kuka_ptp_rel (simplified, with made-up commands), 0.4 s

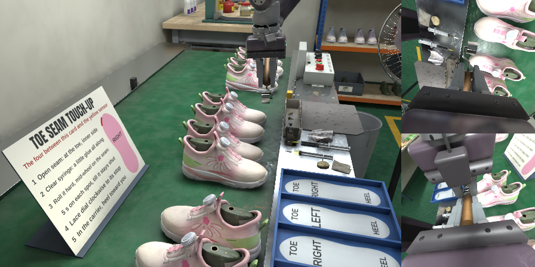R joints 8 35 72 37 -116 -73 -136, 468 -55 214, -4 88 -48, 99 -2 -11, 22. L joints -25 44 26 70 5 44 -70, 467 -17 197, -10 -2 -99, 99 -2 -10, 21. Torso joints 849. Base. Camera 448 915 512, 19 -87 -46, -98 -21 0

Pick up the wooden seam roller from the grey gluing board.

R: GRIP(0.0)
L: PTP_REL {A1 -0.05, A2 0.00, A3 0.07, A4 0.05, A5 -0.05, A6 -0.12, A7 0.15}
L: GRIP(54.6)
